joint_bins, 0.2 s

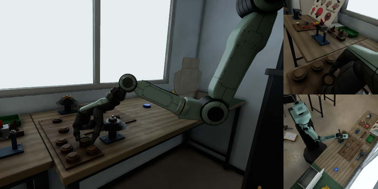R joints -64 8 102 16 -69 16, 238 551 29, -36 22 -91, 55 84 -1, 22, tips 20 28 148, 20 86 150, 8 52 82, -13 50 73. Torso joints 642. Base. Camera -327 555 331, 91 -35 -23, -34 -94 6

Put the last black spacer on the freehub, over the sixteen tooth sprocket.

129 130 137 127 118 131 16 128 128 128 128 128 128 128 128 128 128 128 128 128 128 128 128
